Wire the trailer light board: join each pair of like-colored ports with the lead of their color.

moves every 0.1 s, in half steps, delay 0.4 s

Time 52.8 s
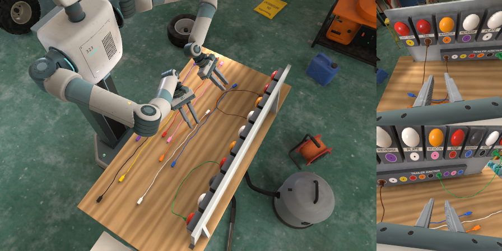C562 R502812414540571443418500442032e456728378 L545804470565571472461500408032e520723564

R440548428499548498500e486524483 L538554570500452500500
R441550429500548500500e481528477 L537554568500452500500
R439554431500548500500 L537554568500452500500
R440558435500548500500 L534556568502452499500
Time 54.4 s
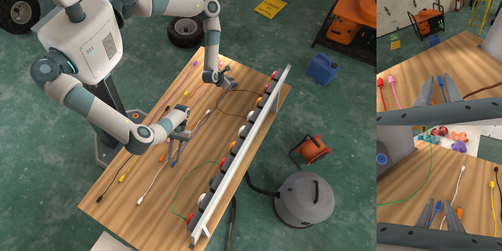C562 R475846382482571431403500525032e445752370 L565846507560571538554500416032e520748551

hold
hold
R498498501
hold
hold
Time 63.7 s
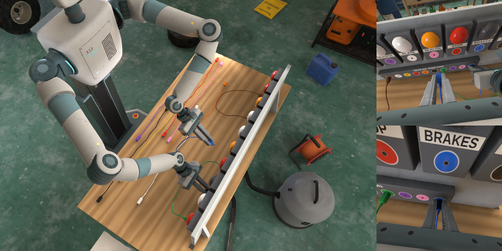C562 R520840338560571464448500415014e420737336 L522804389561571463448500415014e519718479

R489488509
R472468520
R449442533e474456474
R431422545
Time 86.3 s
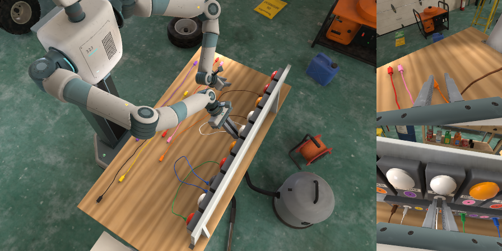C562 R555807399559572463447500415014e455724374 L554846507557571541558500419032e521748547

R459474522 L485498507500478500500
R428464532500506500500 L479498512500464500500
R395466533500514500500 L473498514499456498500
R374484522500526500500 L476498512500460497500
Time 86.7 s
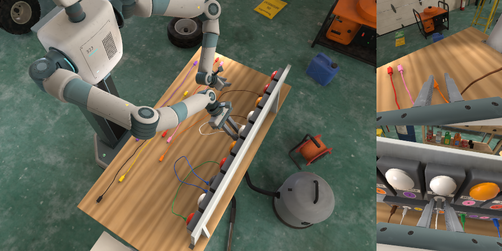C562 R556808398560571463447500415028e454724374 L554846507557571541558500419032e521748548

R367510504500538500500 L481498508502474499500
R369530487500546500504
R374544478500550500500
R376550473498552501500
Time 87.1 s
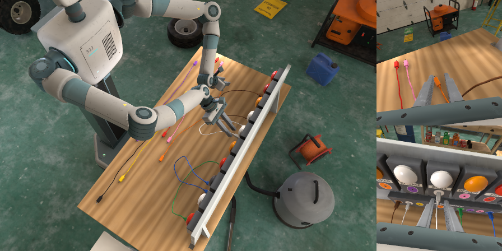C562 R547803402559571462445500416028e453720371 L552846509550571550570500429032e521749545

R378552472498552501500
R376554473498552501500
R376552473500552500500e498540507
R376552473500552500500e503518510
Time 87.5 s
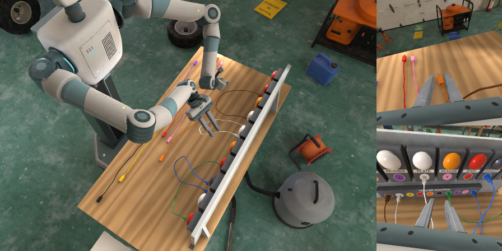C562 R526806402549571450428501430032e452723369 L550847510545570555578500437032e520751543

R378550475498552501500e504512512
R378550475498552501500e499526508
R377552478498552501500e496524501
R377554478500552500500e490536498
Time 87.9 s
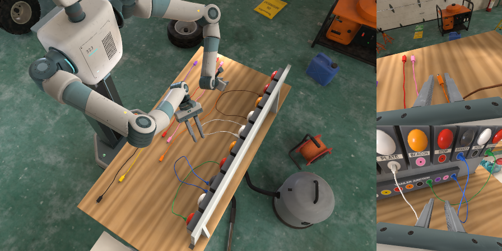C562 R506815397533571438411500454032e451732369 L550847510544570555578500437032e521751543

R378556479500552500500e489530493
R382564484501552502500e489540499
R390574491501550502500e484554500
R405580497498546501500
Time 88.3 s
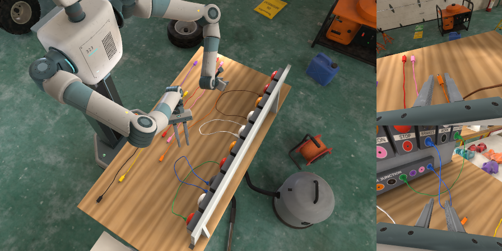C562 R487824393513571431402500481032e451735370 L550847510545570555578500437032e521751543

R426582503500538500500
R450564504500526500500
R473540504
R488516502500506500500
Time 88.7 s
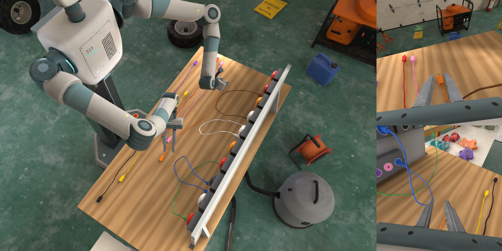C562 R468834390493571430401500510032e449741370 L550846510545570555578500437032e521751543

hold
hold
hold
R496522495502496499500 L500496500498486501491
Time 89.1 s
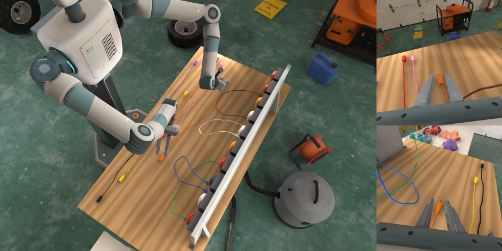C562 R459846390480571432404500527032e446751370 L550847510545570555578500437032e521751543

R495542491502494499500 L502498499497472500500
R493554488502494499500 L504514502497466500500
R494548489 L504532505500468500500
R497530493 L503544510500480500500
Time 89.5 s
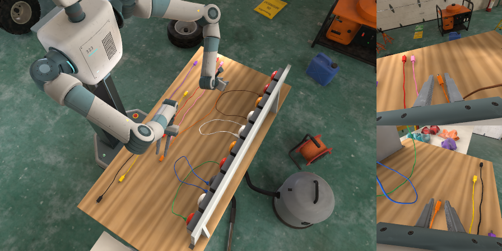C562 R458846390480571432404500528032e446752370 L550847510544570555578500437032e521751543

R498514497500498500500 L502542509
L501528507
hold
hold
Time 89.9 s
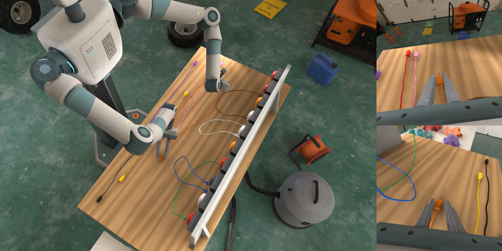C562 R458854388482571432403500526032e444755371 L551850511534571562588500452023e520753540

hold
R497498500500500500468 L497498500500500500477
hold
R497498500
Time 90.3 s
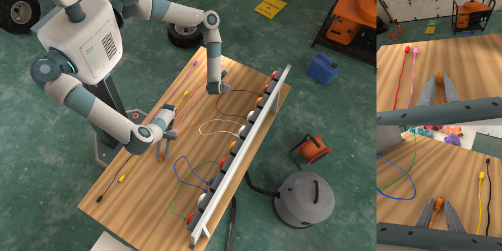C562 R458855388482571432403500525032e444757372 L551855512532571562589500454023e519757538

hold
hold
hold
R507468499500494500500 L499468493500506500500
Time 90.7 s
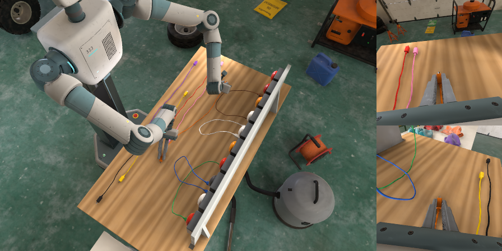C562 R458855388482571432403500525014e444757372 L551855512532571562589500454014e519757538

R520436499500488500500 L503438485500514500500
R540400502502476499500 L509408470500526500500
R555384505500468500500 L512396457500536500500
R570386508500460500500 L514400448502542499500e521434504
R582398509500454500500 L515410442502544499500e517444499
R588416511500452500500 L515428439502546499500e515450496
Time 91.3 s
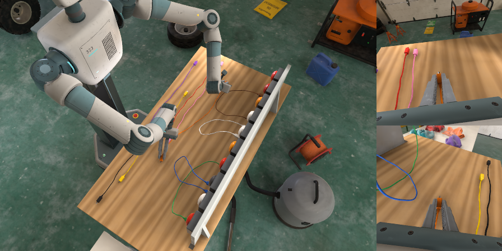C562 R459852388484571431402500522014e445754371 L552851511534571561587500452014e520754539

R591430514499450498500 L514438438500546500500
R591440517499450498500 L513448436500548500500
R592444519499450498500 L513454433500548500500
R592448519500450500500 L513460433502548499500
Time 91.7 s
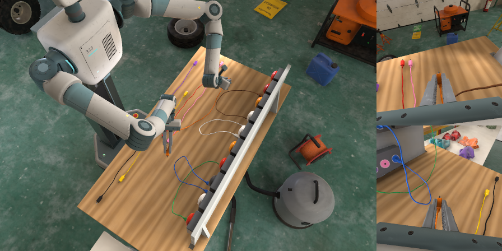C562 R470834389499571430400500502014e449739370 L554835504547571552575499434014e523744541

R593448520500448500500 L512464432502546499500
R592450519500448500500 L512464432499546498500
R593450520502448499500 L510464433500546500500
R592450522502450499500 L510464433499548498500
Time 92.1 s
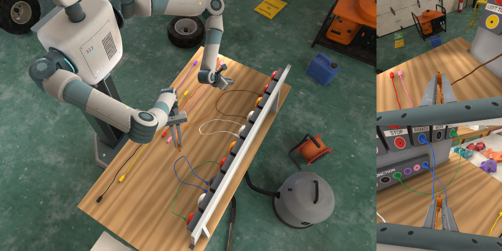C562 R485824392518571432403500474014e453727372 L557827493559571538555500416014e525738542

R592448522502450499500 L509464431500548500500
R593450520499450498500 L507466433500548500500
R598454517499450498500 L506464431500548500500
R608470503500454500500 L506464431499548498500
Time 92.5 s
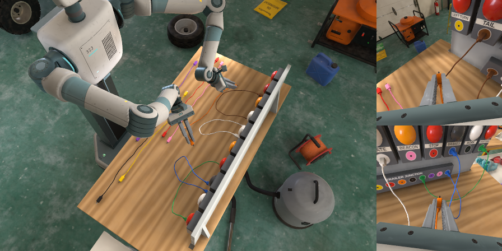C562 R501816396537571440415500447014e454716372 L560821482567571522531500405014e526733541

R620488486502460499500 L506464431499548498500
R617522467502472499500 L508464430500546500500
R606556456 L508466430500546500500
R580592462 L511466427500548500500
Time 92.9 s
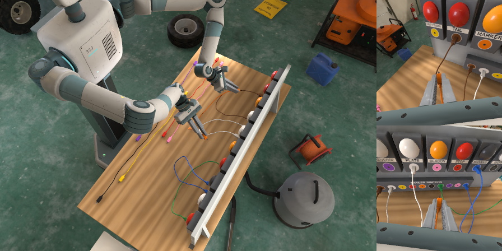C562 R516808399552571453433500426014e453707371 L562816471571571503504500400014e526728543

R558616477 L517468425500548500500e502468499
R542626497e514628537 L530472422499544498500e502466486
R532624511e507636541 L542476421499538498500e506472472
R525608518 L550488432499526498500
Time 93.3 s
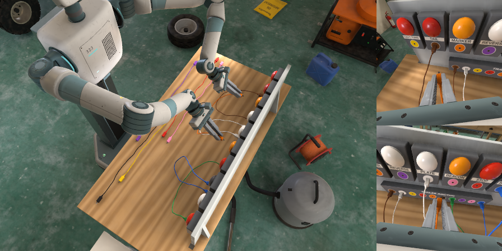C562 R536810396560571463447500415014e452709370 L563810460569571484478500402014e526723545

R519584518 L549494446500516500500
R511554514 L533498468
L516498485
hold
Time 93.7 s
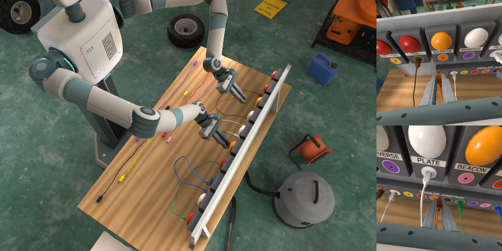C562 R545829394560571464448500414014e455727375 L568806448563570467454500411014e527718544

hold
hold
hold
R503498495 L502500493
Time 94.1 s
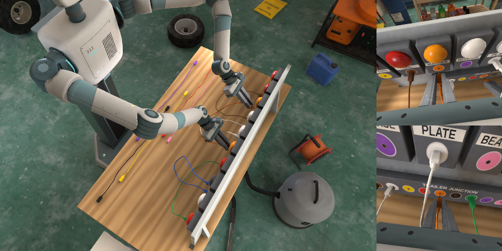C562 R549840397560571464448500415014e455738380 L575806441560571463448500415014e527717540

R508498491 L507502489501498502500
R513498487 L512502486
R519498485 L516500485
R526498482 L525498480
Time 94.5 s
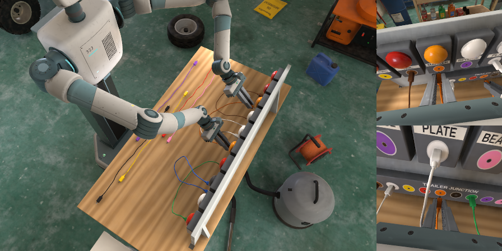C562 R548840397560571464448500415014e455738381 L575806441561570463448500415014e527717540

R531496478 L531496478
R532496477 L532496479
R528498478
R525500480499500496500
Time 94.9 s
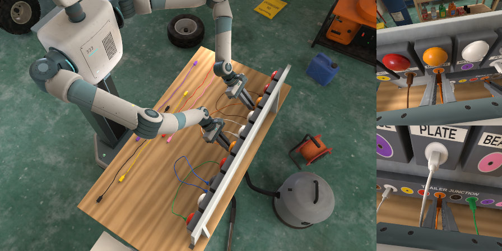C562 R551840395560571464448500415014e455739381 L577807439560571464449500414014e528717537

R519500485
R508498491 L506498495
R500498497 L499498498
R498498497 L497498500
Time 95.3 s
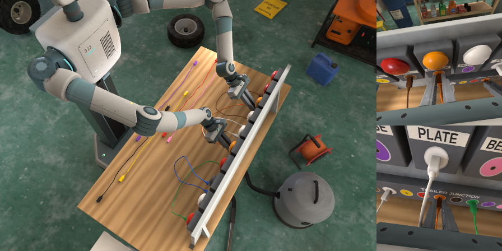C562 R552840394559572464448500415014e456740383 L579807438559573465449500414014e528716534

L497498500
hold
hold
R499498496499500498514 L499498498499500498514
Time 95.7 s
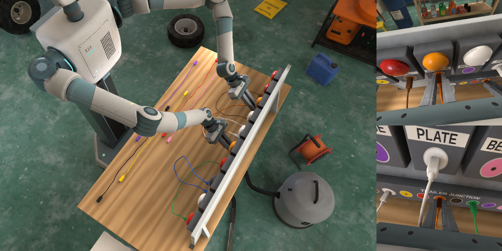C562 R553840394559572464448501415014e455740383 L580807437560572465449500414014e528717534

hold
hold
hold
R493492503 L491492502
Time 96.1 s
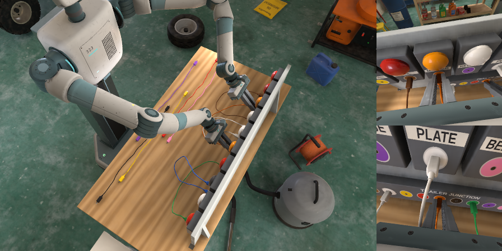C562 R553840394560572464448501415014e455739382 L580807437560571464449500414014e528717535

R479476512 L473482514
R459456522 L454468532
R439432536 L433464561500494500500e494480553
R423414544500502500500 L425468586500486500500
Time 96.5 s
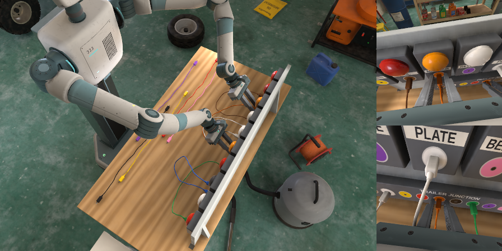C562 R553840394560571464448501415028e455739382 L580807437560571464449500414028e528717536

R412408550500504500500 L434490609500474500500
R405412551500508500504 L451512624500464500504
R398432546501518502500 L465532633500458500500
R395456538500530503500 L475544635500454500500
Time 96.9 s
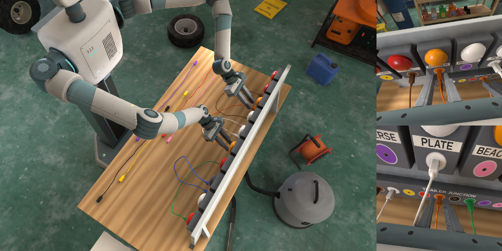C562 R548835397560571464448501415028e455734378 L574803441561571464449500414028e527715541

R396482527500542503500 L478548636500454500500e485532548
R402502522498548501500 L479548637502454499500
R408516517498550501500 L478548638502452499500
R413524513498550501500 L478548638502452499500
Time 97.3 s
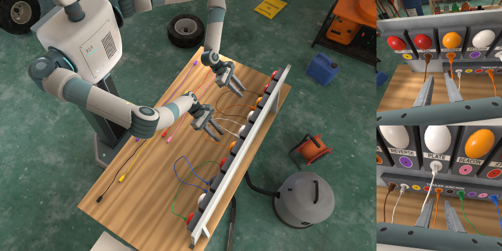C562 R534821405559571462445501417032e454723374 L565804460566571475465499406032e524717553

R416526511500548500500 L476548637500452500500
R416526511500548500500 L478548638500452500500
R416526511500548500500 L475548638501454502500
R418524512498548501500 L475548638503454500500
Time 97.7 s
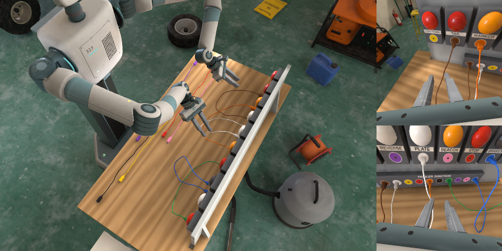C562 R518820409548571449427501432032e456725378 L562812483570571492490499401032e521723562

R418526512498548501500 L475548638503454500500e479520535
R418526512498548501500e498550527 L473548637502452499500
R417528515500548500500e505534535 L472552635500452500500
R416530513500548500500e505526532 L468556630500452500500
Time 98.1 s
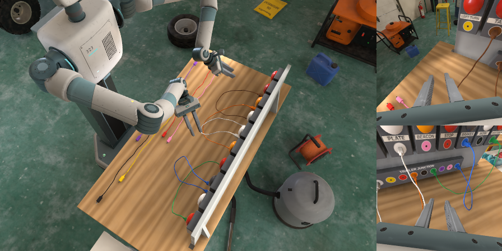C562 R505824411532572438411501454032e457733383 L558820505570571511517499401032e517728570

R416532516500548500500 L464566618500454500500
R415538519500548500500e498538527 L462576602500456500500
R418550519500548500500e497540528 L462576574500464500500
R421560520500546500500e493548529 L468568549500470500500
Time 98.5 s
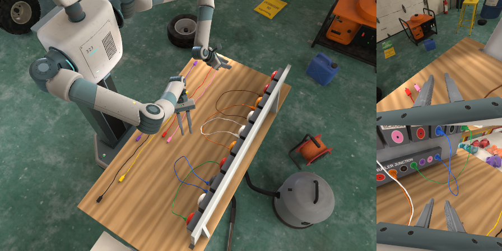C562 R492829412514571431402500480032e457741388 L554829528564571530542500409032e513731577

R431568517500540500500 L477546526
R444566517500532500500 L486524511
R465546510500520500500 L493506503
hold
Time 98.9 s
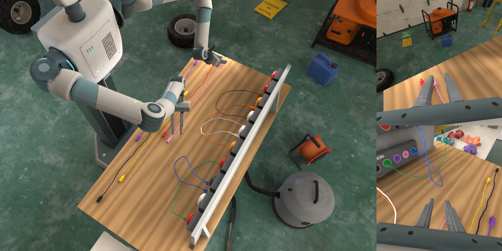C562 R480834415498571430400500504032e457746392 L549839544556571543561500421032e511736579

hold
R497500500
hold
hold
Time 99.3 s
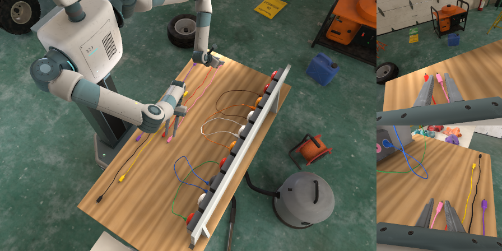C562 R469846418481571432404500527032e455755395 L546847549551571549569500428032e511740577

R495522494 L505518506502496499500
R494542489500502500500 L511538514
R493552488 L512550516502494499500
R494546489 L510544512
R497528493 L505528506500498500500
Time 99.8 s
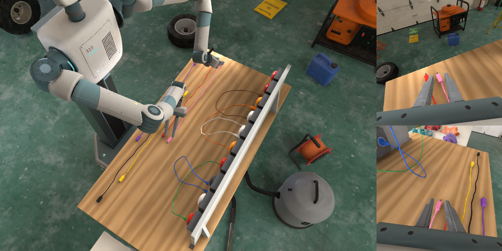C562 R468847418480571432404500528032e454756395 L546847549551571548569500428032e511740577

hold
R496504498
hold
R497498500500500500468 L497498500500500500468
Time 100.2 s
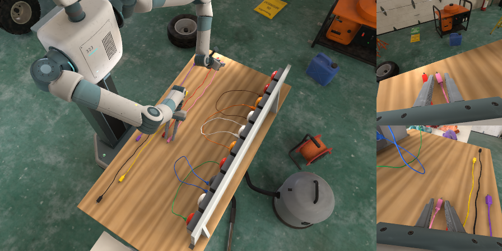C562 R468854416479571433404500529032e453760396 L548855551550570551571500430032e511743574

hold
hold
R497498500
hold
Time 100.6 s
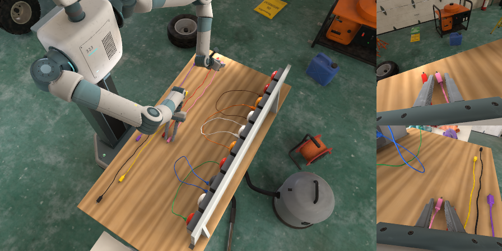C562 R467856416479571433404500529031e452761396 L548856551550570551571500430031e512744574

hold
R506470498500494500500 L502468490500506500500
R517440496500488500500 L507436479500512500500
R532406485500478500500 L510404458500520500500
R538390474500470500500 L508390440500526500500
R543390458500462500500 L504394415500530500500
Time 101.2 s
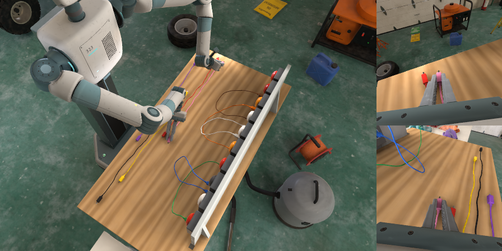C562 R467856416479571433404500529014e452761397 L548856551550570551571500430014e512744574

R544400447500458500500 L496408393502532499500e521468478
R543416435500454500500 L488430376502534499500e529484453
R542430431500454500500 L482448363502534499500e536496433
R540442425500454500500 L477460359502534499500e537502424
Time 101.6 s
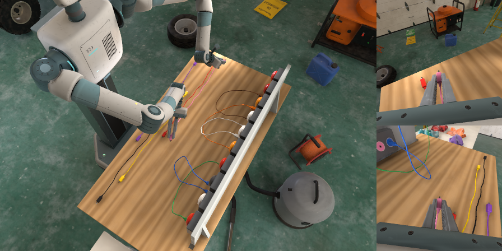C562 R472844414487571431402500519014e455752393 L550844546554571545564500423014e511738578

R538450426500454500500 L476464358500534500500e537502414
R535452426499452498500 L475466356499534498500
R537452427499452498500 L473468358500534500500
R535454426500452500500 L472468356500534500500
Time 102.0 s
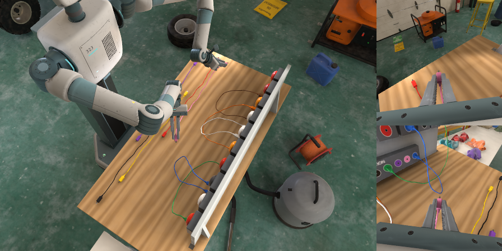C562 R480829405504571430400500494014e457736383 L549831527562571535549500413014e515734573

R537454427500454500500 L472468356500534500500
R534454427500454500500 L472468356499534498500
R535454428500454500500e437442415 L472468356499534498500
R533454430500452500500e421458404 L473468358500534500500
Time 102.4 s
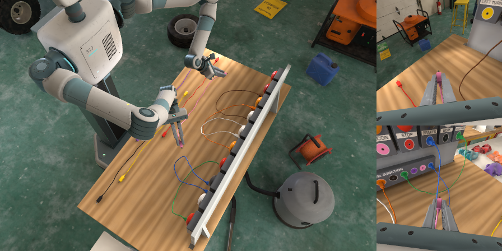C562 R486822394521571433404500471014e453723372 L546826507567571524533501406014e521735559

R535454428500452500500e405474394 L472468356500534500500e514484399
R538456426500452500500e393488391 L472468356500534500500e511480402
R546460423502454499500e389500397 L471466354500534500500e507478400
R562480420500458497500e398522415 L470468357500534500500e503476405
